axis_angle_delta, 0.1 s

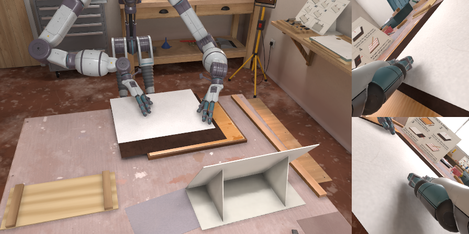R 515 -56 744, 18 -7 -98, 93 33 15, 37, tips 72 128 92, 37 179 118, 6 192 124. L 659 334 747, 18 4 -98, -86 50 -14, 36, tips 72 -128 92, 38 -178 119, 6 -191 124. Base. Camera 1921 -186 1678, -79 20 -57, 23 97 2

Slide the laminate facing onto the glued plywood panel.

right position: -0.1 -0.1 -1.0; rotation: -0.33 0.94 0.03 0.7; gripper: 3.5; index: 0.0 -0.2 0.2; middle: 0.1 -0.2 0.2
left position: -0.1 -0.1 -1.0; rotation: 0.35 0.94 -0.03 0.4; gripper: 3.5; thumb: 0.0 0.0 0.0; index: 0.0 0.1 0.1; middle: 0.0 0.1 0.1
base: 0.0 0.0 0.0
